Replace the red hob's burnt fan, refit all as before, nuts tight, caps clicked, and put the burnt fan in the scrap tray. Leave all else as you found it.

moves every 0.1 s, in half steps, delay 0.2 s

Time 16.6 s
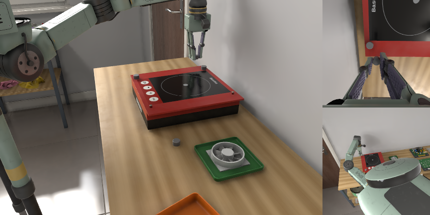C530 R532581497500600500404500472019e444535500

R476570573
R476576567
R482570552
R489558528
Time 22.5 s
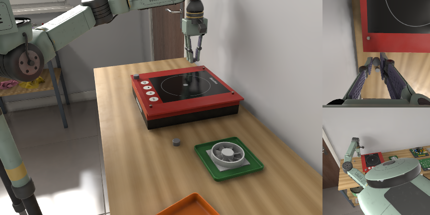C530 R529585502500600499404500472019e441537502

R448546572
R450546571
R450548571
R460544557
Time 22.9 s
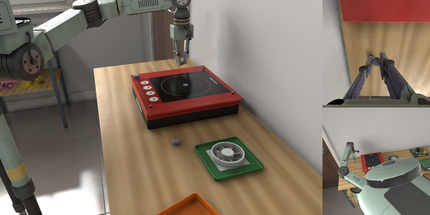C530 R519594517500600500404500472019e430541509

R475540535
R490534514
R498520504
R500512502
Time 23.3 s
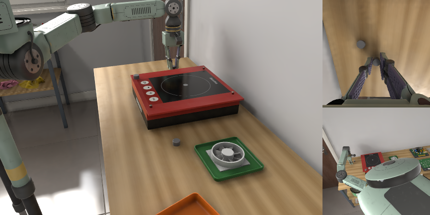C530 R511603527500600499404500472019e422546513

R500504500
hold
hold
R500504500500500500510
R500504500500500500509
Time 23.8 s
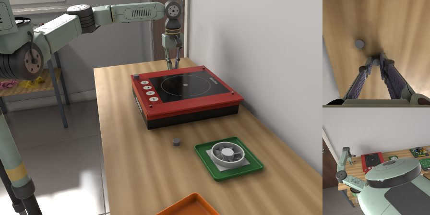C530 R511605527500600500404500472019e422548513

R500502500
hold
R498490498500500500505
R498468498
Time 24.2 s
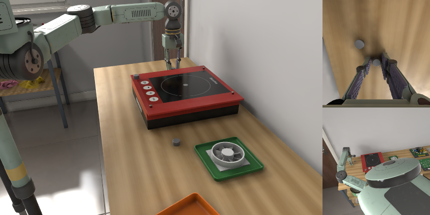C530 R511605527500600500404500472028e422548513

R489452480
R471448451
R456456429
R448462418e448482508
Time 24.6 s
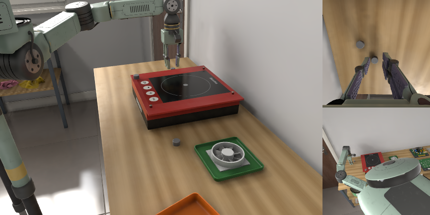C530 R510599524500600500404500472033e421545513

R447466412
R447468412
R445466410
R445468412
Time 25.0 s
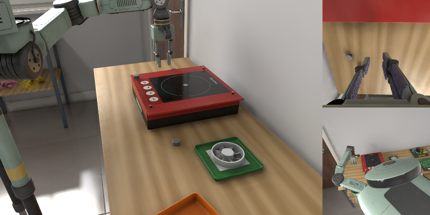C530 R499591507501600501404501472033e410540514

R445470410
R447472410
R447476410
R447486412
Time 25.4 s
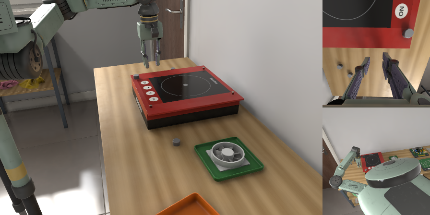C530 R488584489501600501404501472033e402535514

R452498425
R464512441
R481514465
R492510484
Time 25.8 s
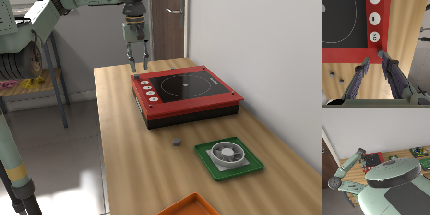C530 R477582472501600501404501472033e398531513

hold
hold
hold
hold
R498512502
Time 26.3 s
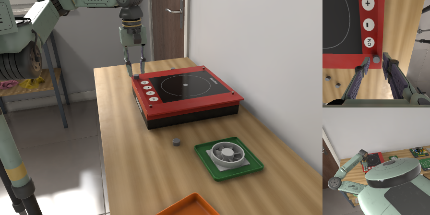C530 R476584469500600500404500472033e397532513

R496522502500500500497
R498524502
R500516502
R500508500
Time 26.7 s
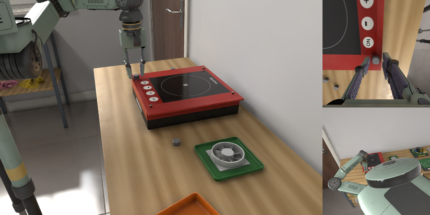C530 R475587469500600500404500472032e397533514

hold
hold
R500500500500500500480
hold
hold
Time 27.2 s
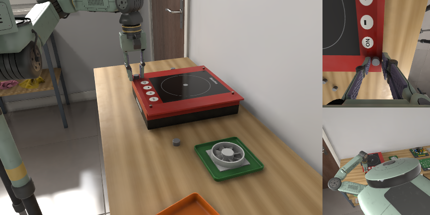C530 R475588469500600500404500472030e397534514

hold
hold
hold
R498500500500500502500
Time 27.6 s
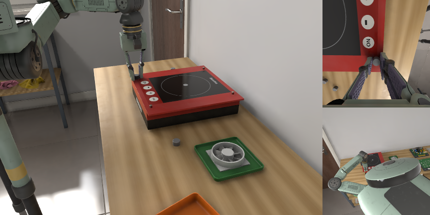C530 R476588469501600500404501472019e397534514

hold
hold
hold
hold
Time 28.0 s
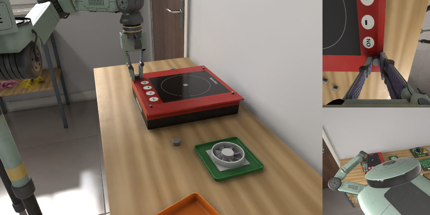C530 R476588469500600500404500472019e397534514

hold
R498496498
R498474498
R496454488
R497460452
R499486412
R499500388
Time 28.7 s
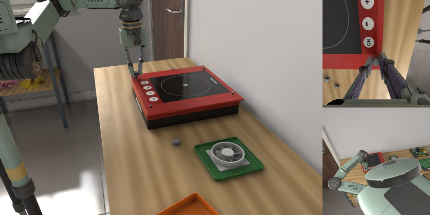C530 R475584469500600500404500472019e397531513

R497504382e582488484
R497506384e594506485
R497512386e597500475
R497530392e599510471
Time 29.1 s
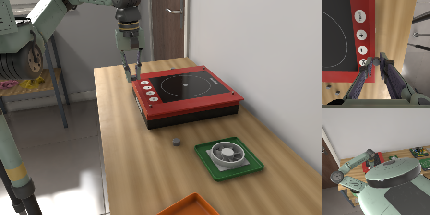C530 R475582448500600501404500472019e410526510

R497548398e603528471
R499570414e593532469
R500582428e579524466
R499576452
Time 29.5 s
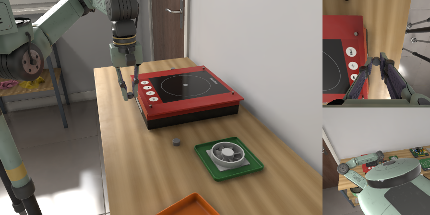C530 R475588425500600501404500472019e432528504

R499558476
R498536492
R500520498
hold
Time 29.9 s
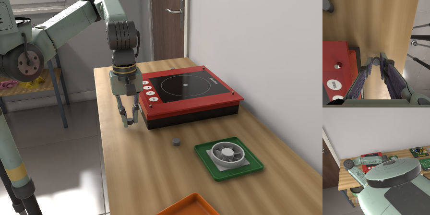C530 R475603414500600500404500472019e444532499

hold
hold
R500500502500500500510
R500500500500500500509
R500500500
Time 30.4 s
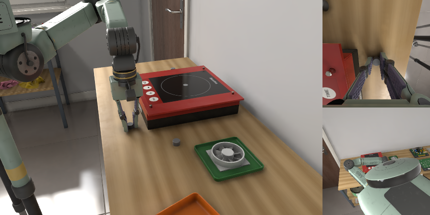C530 R474605414500600500404500472019e445534499

hold
hold
hold
R500488500500500500505
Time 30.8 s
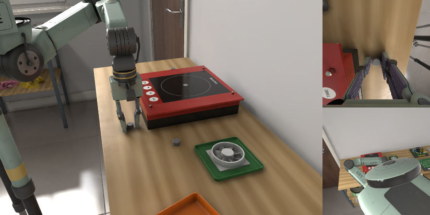C530 R474605414500600500404500472028e445534499

R500468502
R500444512496492496500
R499422528492482490500
R497420546484472484483
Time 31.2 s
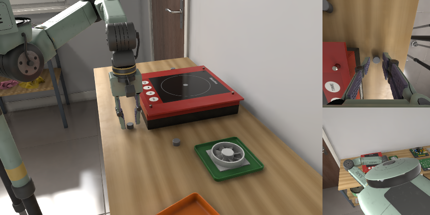C530 R475601414500600500404500472033e444532499

R494434562479464477500
R494458572475458475500
R494476576471458477500
R496488576469458479500
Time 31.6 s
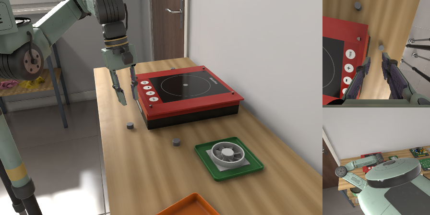C530 R474586425515598489413508451027e424531508

R494492576467458481500
R494492574465460481500e352612504
R494490576462462483500
R494490576460462485500
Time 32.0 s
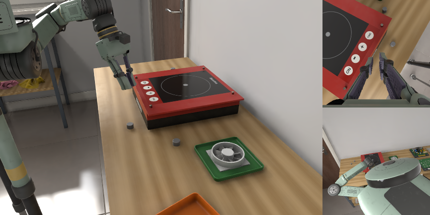C530 R472583441535590474433505426016e391547517

R496490576458464485500
R494490574456466487500
R494490576454468489500
R494492576454470491500
